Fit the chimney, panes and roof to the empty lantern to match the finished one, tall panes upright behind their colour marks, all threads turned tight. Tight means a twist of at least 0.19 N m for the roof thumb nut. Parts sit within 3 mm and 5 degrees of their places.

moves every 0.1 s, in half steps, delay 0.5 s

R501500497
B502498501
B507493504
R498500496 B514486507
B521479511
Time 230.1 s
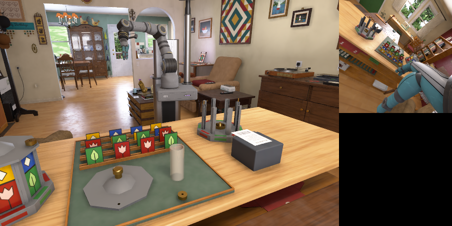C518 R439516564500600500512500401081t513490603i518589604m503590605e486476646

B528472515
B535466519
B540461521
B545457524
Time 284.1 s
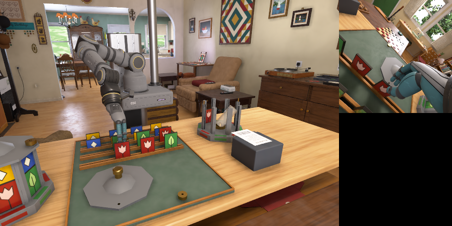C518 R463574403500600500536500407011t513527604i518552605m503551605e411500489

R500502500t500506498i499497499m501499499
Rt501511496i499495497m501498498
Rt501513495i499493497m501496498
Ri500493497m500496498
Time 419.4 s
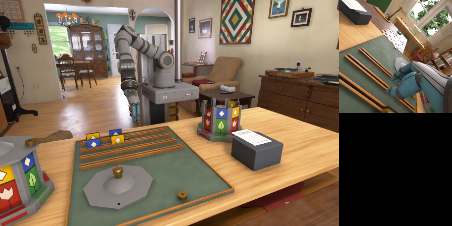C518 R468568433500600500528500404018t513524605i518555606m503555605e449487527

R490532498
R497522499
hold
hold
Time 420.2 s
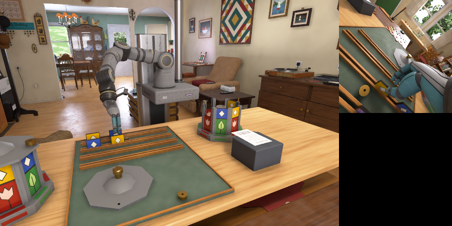C518 R451577431500600500536500407018t513524605i518555606m503555605e440506529

R502500499
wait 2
R503506501
R503512501t500503500i500495500m500497500
R503524501500498500500t500506500i500493500m500495500
R502532499i500493500m500495500
R502534499t500505500i500492499m500494500
R502528499t500505500i500493500m500494500
R502518499t500505500i500494500m500494500
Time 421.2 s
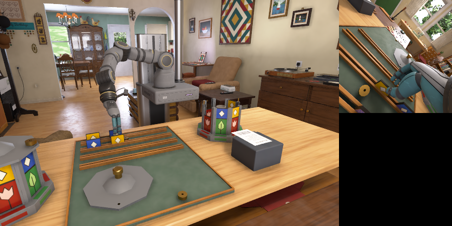C518 R451578431500600500536500407018t513524605i518555606m503555605e440506528

Rt500501499i500498499
Rt500506498i499495498m500499499
Rt501511496i499494497m500499498
Rt502516495i499493497m500498498
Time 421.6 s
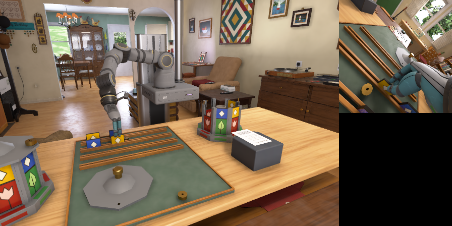C518 R451582431500600500537500407006t513530605i518547606m503549606e439508528

Ri500494497
Ri500494497
Rt501514495i500493497
R500500500i499493497
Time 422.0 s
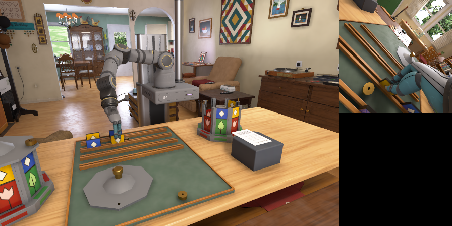C518 R452584431500600500537500407002t513530605i518543606m503545606e440509527

R500494500
R500484500
R500464500
R503442501
R513422503500504500500
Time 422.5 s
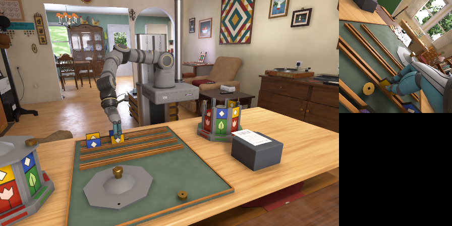C518 R452584431500600500537500407000t513531605i518543606m503545605e440509527

R525412505500510500500e511436517
R547414508500518500500
R567424513501528502500
R592440518501538502500
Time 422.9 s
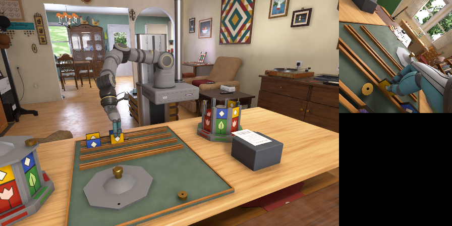C518 R451581431500600500537500407000t512531605i518543606m503545605e440508527

R610452522501544502500t504514495i500494497
R621458526500550500500
R625460526500552500500
R626458527499556498500e666396496
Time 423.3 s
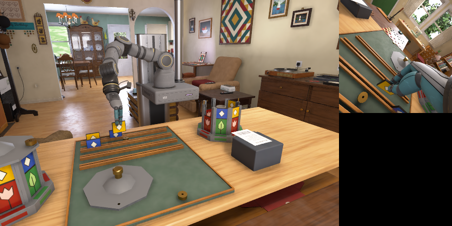C518 R455569432500600500532500405001t512531605i517542605m503546605e441500530

R627454525499556498500
R627452525497556499500
R627452525497556499500
R630454525498556501500
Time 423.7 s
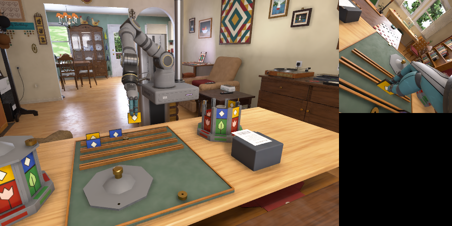C518 R472561435498600501510501400001t512531605i518542605m503546605e455479529

R630456525498556501500
R630458525498556501500
R630458525498556501500e547508478
R628460526498554501500
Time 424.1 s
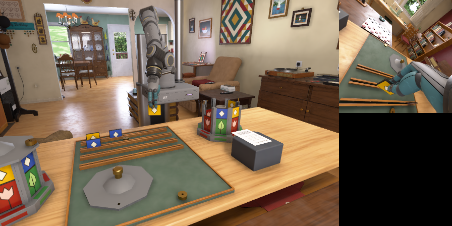C518 R491555439499600501481501402001t512531605i518542605m503546605e479465529

R628462526500554500500
R622468527500552500500
R614476525500548500500
R599486521500542500500
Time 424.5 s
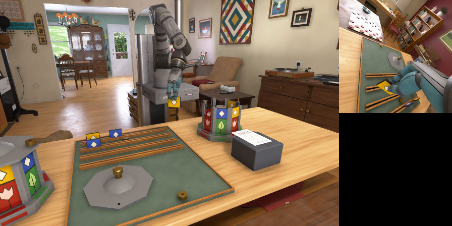C518 R511548443499600500453499412001t512531605i518542605m503546605e492462530

R581496517498534501500
R561506514500526500500
R543516509500518500500
R525522505
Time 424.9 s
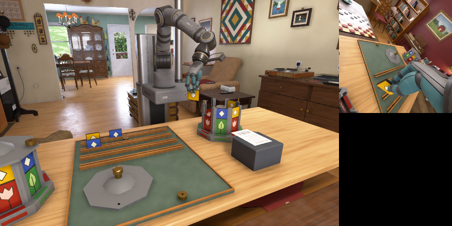C518 R530543448499600500430499428001t512531605i518542605m503546605e499465524

R510526502500506500500
hold
Rt504515495i499494497m501498499
hold
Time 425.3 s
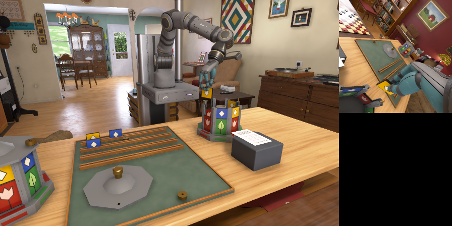C518 R543542450498600500418498442001t512531605i518542605m503546605e507470519

hold
hold
R499500498
hold
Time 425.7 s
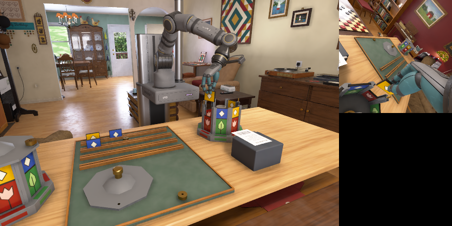C518 R545545451498600500416498445001t512531605i518542605m503546605e510473517

R499502498500510500500
R497504499502518499500
R495504498504528498500
R495506498504530498500
R496510497e504520482
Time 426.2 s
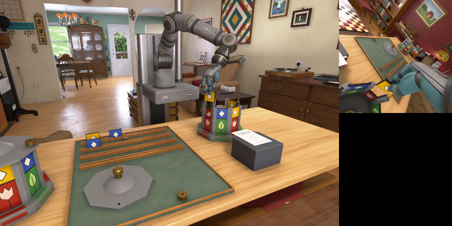C518 R545546451498600500416498445001t513531605i518542605m504546605e510473516

R497514499t505515494i498494497
R497518499
R498518501499502498500
R500518500
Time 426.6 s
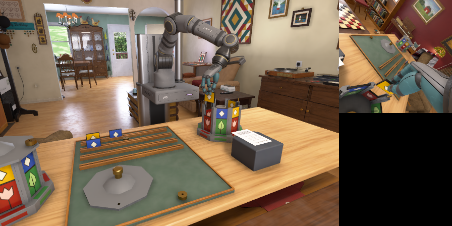C518 R545546451499600501412499453001t513531605i518542605m504546605e511475515

R500514500
R499512498
R497512499
hold
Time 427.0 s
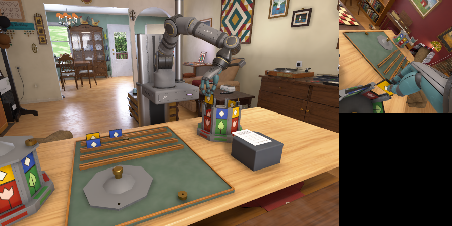C518 R544549451499600502408500460001t513531605i517543605m504546605e512477513

R498506501
hold
hold
R498496501
